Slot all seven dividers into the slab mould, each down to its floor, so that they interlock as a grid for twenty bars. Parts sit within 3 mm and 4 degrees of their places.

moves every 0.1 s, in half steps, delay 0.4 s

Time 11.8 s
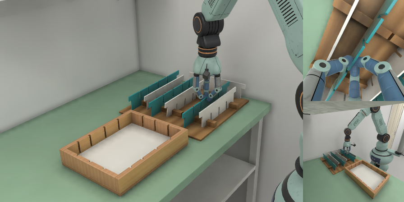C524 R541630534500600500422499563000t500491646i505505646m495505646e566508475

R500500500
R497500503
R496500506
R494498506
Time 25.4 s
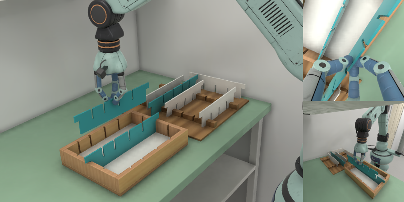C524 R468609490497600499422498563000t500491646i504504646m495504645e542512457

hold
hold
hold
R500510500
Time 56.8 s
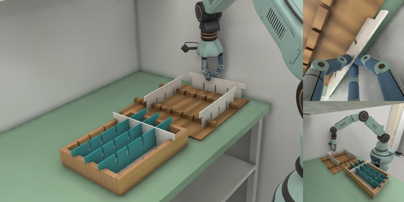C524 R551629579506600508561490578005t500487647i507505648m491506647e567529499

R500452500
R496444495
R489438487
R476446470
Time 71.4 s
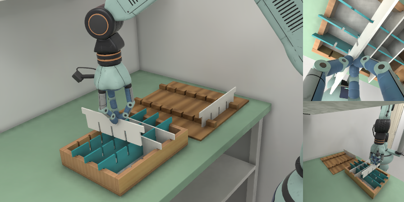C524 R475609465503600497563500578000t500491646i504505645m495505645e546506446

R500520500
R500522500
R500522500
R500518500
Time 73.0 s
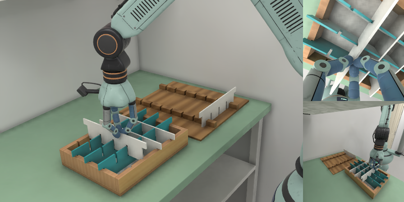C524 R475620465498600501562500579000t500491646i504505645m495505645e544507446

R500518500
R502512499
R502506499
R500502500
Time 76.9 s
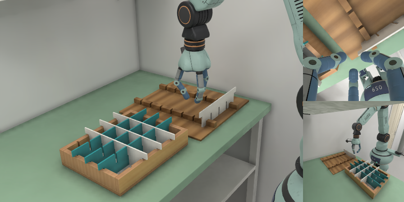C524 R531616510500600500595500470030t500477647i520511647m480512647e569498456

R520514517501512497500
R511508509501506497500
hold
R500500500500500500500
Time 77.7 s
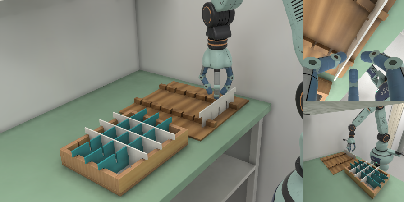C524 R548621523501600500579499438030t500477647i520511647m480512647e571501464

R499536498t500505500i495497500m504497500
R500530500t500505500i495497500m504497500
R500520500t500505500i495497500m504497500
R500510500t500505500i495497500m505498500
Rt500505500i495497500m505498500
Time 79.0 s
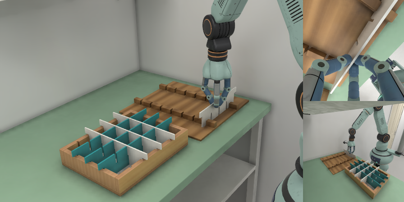C524 R548630523500600501579500438005t500487647i507505648m492505647e569503468

R495500504t500528481i470481470
R496500506
R496500506
R492498507
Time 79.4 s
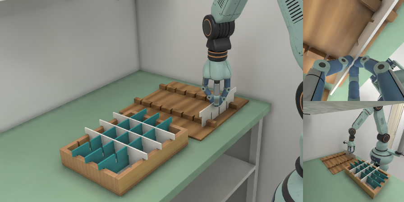C524 R548630523500600501579500438000t500491646i504504645m494505645e569503468

R487498513
R481500519
R474500523
R467500529
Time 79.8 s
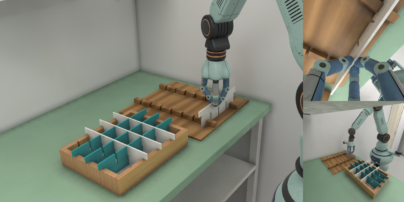C524 R547630524500600500579500438000t500491646i504505646m495505645e569504469

R463500535
R459500536
R458500539501502502500
R460500538
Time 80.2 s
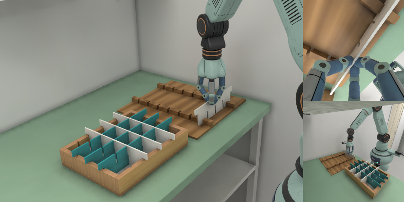C524 R543630527501600500579500438000t500491646i504505646m495505645e567506471

R460502538
R459502536
R459500536
R457500537
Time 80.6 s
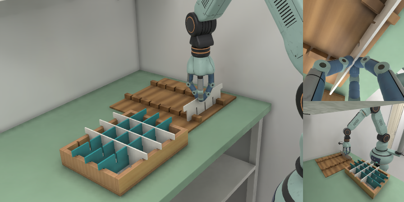C524 R535630535501600500578499438000t500491646i504505646m495505645e563510476

R457500537
R459500536
R462502538
R463502535503502501500
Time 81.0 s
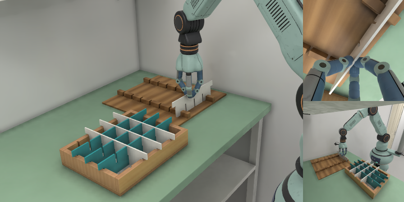C524 R527630543501600500578499438000t500491646i504505646m494505645e559516481

R462502533
R469500529
R476500523
R482500516
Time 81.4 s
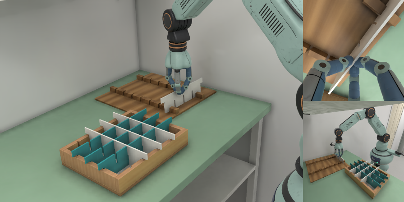C524 R518630551500600500578499438000t500491646i504506646m494505645e554523486

R489500512
R496500506500500500500
hold
hold
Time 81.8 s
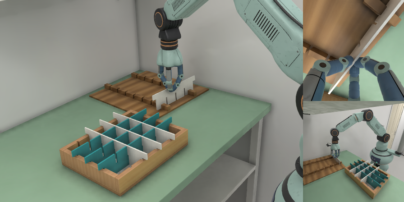C524 R512630557500600500578500437000t500491646i504506646m494505645e551529490

hold
R502500499501504502500
R505500496501508502500
R507500496
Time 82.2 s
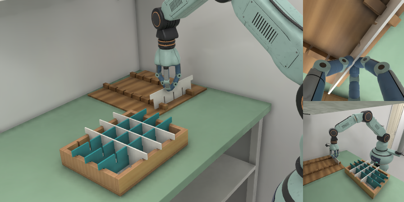C524 R510630558501600500578499437000t500492646i504506645m494505645e550531491

R505500496500506500500
R503492497
R501482497
R502466499
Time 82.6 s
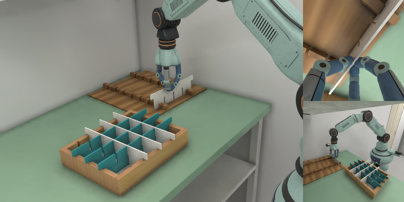C524 R511630558500600500576500435000t500491646i504505645m494505645e551530491

R500452500
R498440492500496500500
R493440483500492500500
R485446467500484500500
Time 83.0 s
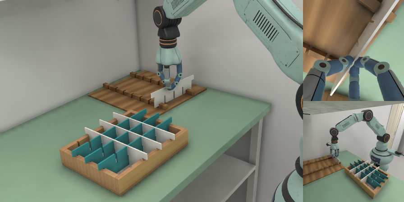C524 R511628557500600500574500433000t500491646i504505645m495505645e551529490

R479456448500476500500
R470470428500468500500
R464480413498460501500
R459490404497456499500
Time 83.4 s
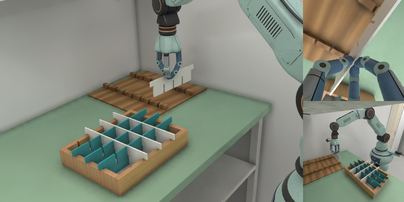C524 R511616555500600500576500435000t500491646i504505645m494505645e553523486

R458496402497456499500
R457498400496454501500
R459498400496454501500
R460498402498454501500
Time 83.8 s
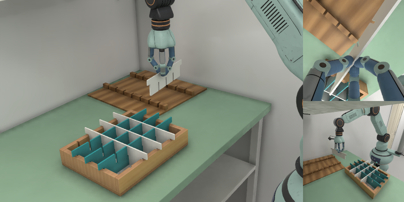C524 R504609540499600500589501455000t500491646i504505645m494505645e553515476

R458498402498454501500
R457498400497454499500
R457498400497454499500
R457498398498454501500
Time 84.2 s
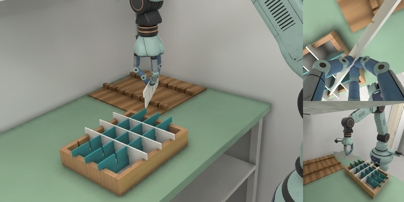C524 R495608518500600499599500488000t500491646i504505645m494505645e552509465

R460498402498456501500
R460498402496456499500
R457500400496454499500
R459502406498456501500
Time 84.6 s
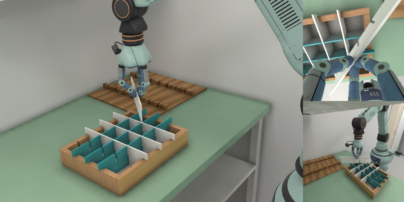C524 R485608496501600498597499524000t500491646i504505645m494505645e550507457

R464504415498460501500
R471506429498468501500
R477508447498476501500
R485506465498484501500
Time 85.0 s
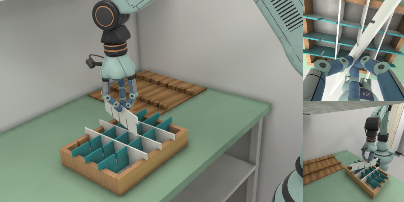C524 R476608475502600498583499556000t500491646i504505645m494505645e547506450

R492504482497492499500
R498502492500496500500
hold
hold
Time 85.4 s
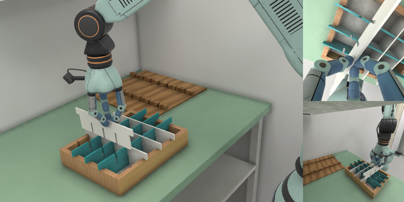C524 R469609459503600498566500575000t500491646i504505645m494505645e543508444

hold
R502504499499498503500
R504508499502496506500
R504510501
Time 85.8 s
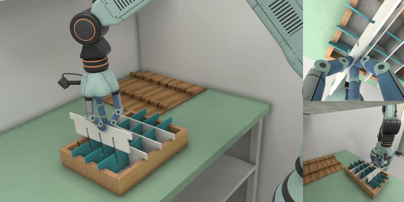C524 R468610456503600498563500578000t500491646i504505645m494505645e542508444

R502510499
R500514500
R500518500
R500522500
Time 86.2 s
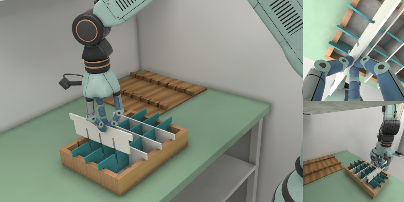C524 R468610456501600498562501579000t500491646i504505645m494505645e542507444

R500524500
R500518500
R498512501
R499508503
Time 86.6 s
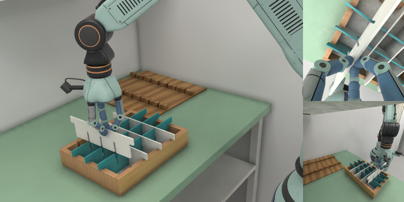C524 R468614456501600499561501579000t500491646i504505645m494505645e542508444

R499506503
R500506500501500504500
R501508497504500505500
R503510497504500505500
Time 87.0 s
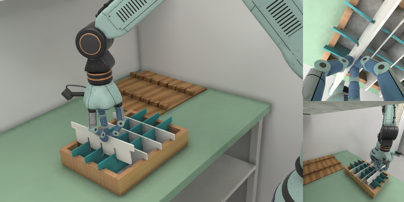C524 R468618456501600499561501579000t500491646i504505645m494505645e540509444

R503512497
R502516499
R500520500
R500524500
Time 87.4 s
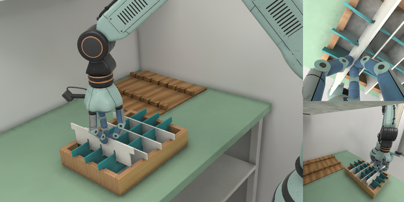C524 R468619456499600500561501579000t500491646i504505645m494505645e540509444

R502526499
R500522500
R500518500
R500512500
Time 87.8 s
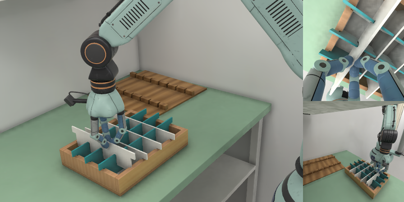C524 R468623456497600501561501579000t500491646i504505645m494505645e539510444

R500506500
hold
hold
hold
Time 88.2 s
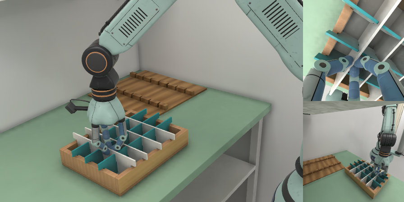C524 R468628456498600501561501579000t500491646i504505645m494505645e537512444

Rt500515492i483489487m516489488
Rt500499500i499500500m501500500
Rt500498500i502501500m498501500
Rt500496500i503502500m497502500
Rt500491500i510505500m490505500
